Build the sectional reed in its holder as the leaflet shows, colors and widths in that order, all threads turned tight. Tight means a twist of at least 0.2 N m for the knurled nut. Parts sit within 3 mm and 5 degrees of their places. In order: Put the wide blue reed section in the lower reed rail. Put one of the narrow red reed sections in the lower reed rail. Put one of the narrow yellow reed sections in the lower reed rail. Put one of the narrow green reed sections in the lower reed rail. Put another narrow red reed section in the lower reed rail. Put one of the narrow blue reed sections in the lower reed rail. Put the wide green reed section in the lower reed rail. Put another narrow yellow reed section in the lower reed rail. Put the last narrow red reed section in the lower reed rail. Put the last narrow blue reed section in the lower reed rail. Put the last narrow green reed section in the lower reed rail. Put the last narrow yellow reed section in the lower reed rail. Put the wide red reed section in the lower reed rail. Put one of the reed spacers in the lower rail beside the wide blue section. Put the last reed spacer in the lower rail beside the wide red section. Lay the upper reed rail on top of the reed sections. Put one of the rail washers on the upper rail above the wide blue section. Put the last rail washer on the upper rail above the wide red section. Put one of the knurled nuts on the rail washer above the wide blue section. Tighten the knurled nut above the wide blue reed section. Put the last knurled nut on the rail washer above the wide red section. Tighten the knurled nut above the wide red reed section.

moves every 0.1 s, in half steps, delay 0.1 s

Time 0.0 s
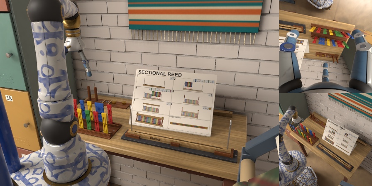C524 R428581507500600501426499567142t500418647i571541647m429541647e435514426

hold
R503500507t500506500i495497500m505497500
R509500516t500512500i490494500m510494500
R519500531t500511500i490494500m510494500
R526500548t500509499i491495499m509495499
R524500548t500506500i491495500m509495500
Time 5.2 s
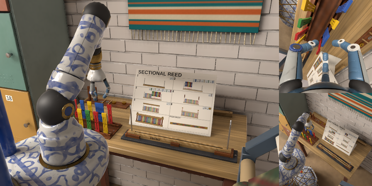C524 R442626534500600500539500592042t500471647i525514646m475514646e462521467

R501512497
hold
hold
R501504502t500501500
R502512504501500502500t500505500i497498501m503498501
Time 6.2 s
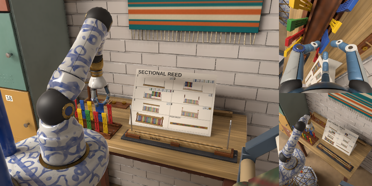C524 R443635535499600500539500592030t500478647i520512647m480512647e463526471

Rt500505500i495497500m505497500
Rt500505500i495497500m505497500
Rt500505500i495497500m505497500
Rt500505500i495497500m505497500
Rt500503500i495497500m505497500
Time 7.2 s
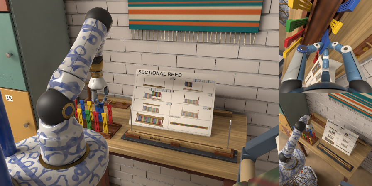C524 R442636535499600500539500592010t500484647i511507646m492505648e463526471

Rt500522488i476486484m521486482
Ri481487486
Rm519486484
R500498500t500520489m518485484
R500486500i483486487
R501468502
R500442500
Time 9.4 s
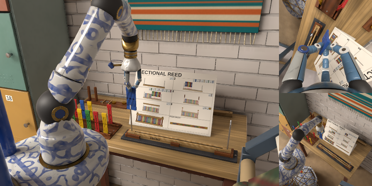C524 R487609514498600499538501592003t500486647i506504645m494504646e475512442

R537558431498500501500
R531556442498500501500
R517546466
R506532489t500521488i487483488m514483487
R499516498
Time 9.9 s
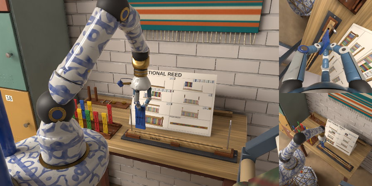C524 R497625497497600497538504592003t500486647i506504645m494504646e480513437

hold
R500500500
hold
R501500502
R500504504499502498500
R497510508i488483488m513483487
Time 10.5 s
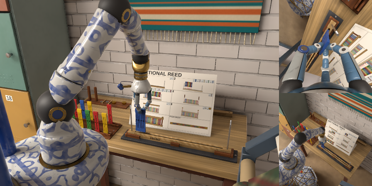C524 R497627497497600497538504592003t500486647i506504645m494504646e481514437

R497514508497500499500
R498514505
R497514503499500498500i489483489m512483488
R496514502
R496514502
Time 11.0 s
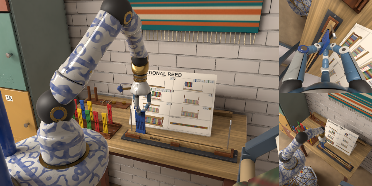C524 R496631499499600495539505592003t500486647i506504645m494504646e482516441

R498512501
hold
Rt499522487i490482489m511483488
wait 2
Rt500512494i494493495m507493495
Rt500501500i499500500m500501500
Rt500499500i501501500m499501500
Rt500498500i501501500m498500500
Rt500498500i502500500m498500500
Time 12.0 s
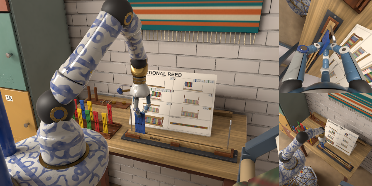C524 R496633499499600495539505592006t500484647i507505645m493505646e482517442

Rt500498500i503501500m498500500
Rt500492499i510505501m488506500
Rt500486499i515508501m484509500
Rt500489499i514508501m485508500
Rt500495500i510505501
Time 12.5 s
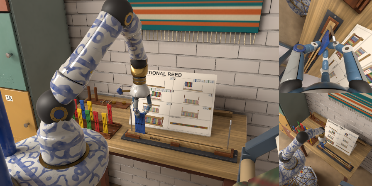C524 R496633499499600495539505592024t500475646i515509646m484509646e482517442

hold
Rt500501500
Rt500501500i501501500
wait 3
R500494500
R500482500
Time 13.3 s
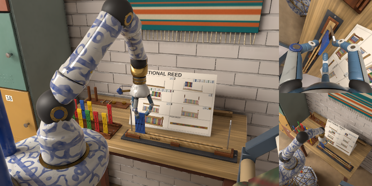C524 R496633499499600495539505592042t500471646i525515646m475514646e482517442

R498462501e492486482
R493440503
R478432514
R456438533503500501500
R437460550
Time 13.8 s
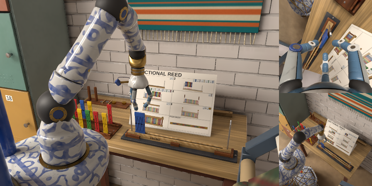C524 R493621501499600496539504592042t500471646i525515646m475514646e478512438

R425486558
R421502562503500501500
R421508562
R420508561504500500500e488518547
R420510561
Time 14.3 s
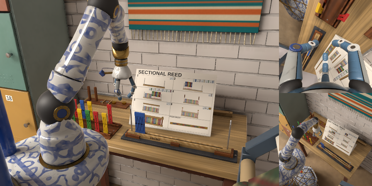C524 R473617517499600498539502592042t500471646i525515646m475514646e471513448

R431522551
R446544540503500501500
R468550526
R487540510
R498524501
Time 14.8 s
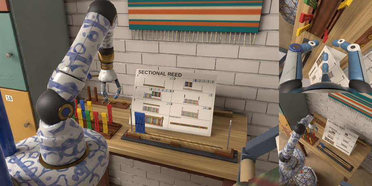C524 R457625529499600499539501592042t500471646i525515646m475514646e468520461

hold
R500502500
hold
hold
R502506499502500499500t500504500i496498500m504498500
R502514499
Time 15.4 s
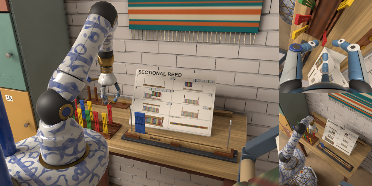C524 R456628530499600500539501592042t500471646i525515646m475514646e469521462

R499524498t500504500i496498500
R500530500t500504500i496497500m504498500
R500526500t500504500i496497500
R500518500t500504500m503498500
R500508500t500504500i496498500m504498500
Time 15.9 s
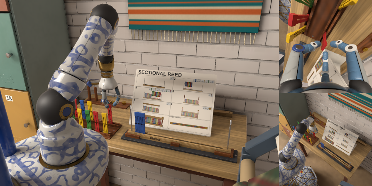C524 R456635530499600501539500592029t500477646i519511646m480511646e469523465

R500502500t500504500i496498500
Rt500504500i496498500m504498500
Rt500504500i496498500m504498500
Rt500504500i496498500
Rt500504500i496497500m504498500
